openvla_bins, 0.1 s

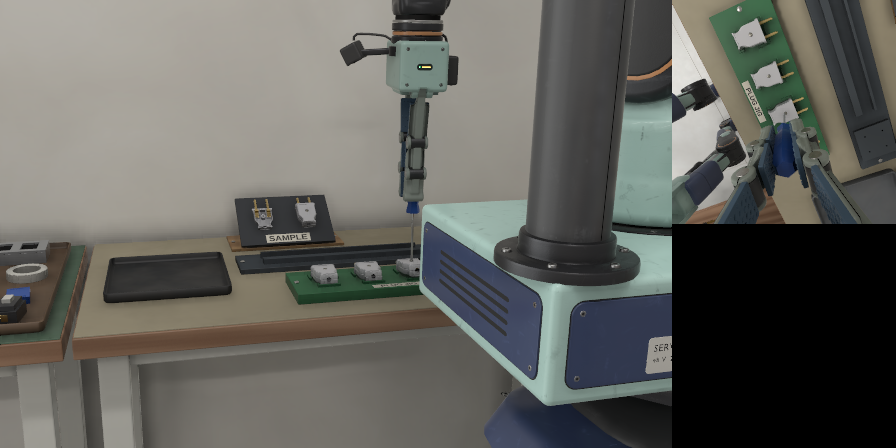R 99 -53 979, -1 97 26, -12 -26 96, 16. Base. Camera 1179, 1 -97 -25

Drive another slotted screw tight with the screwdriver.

129 129 129 128 128 128 0 128 128 128
